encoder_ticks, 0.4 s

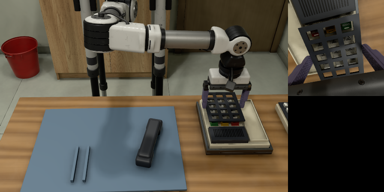R joints 12 104 -91 106 -77 86 93, 605 322 77, 0 0 -100, -1 -100 0, 108. Torso joints 572. Base. Camera 1336 58 725, -77 2 -64, 2 100 0
2186,3232,1017,3249,1176,3023,3112,108,572,0,0,2048

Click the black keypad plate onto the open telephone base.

2187,3226,1009,3251,1168,3017,3111,100,572,0,0,2048
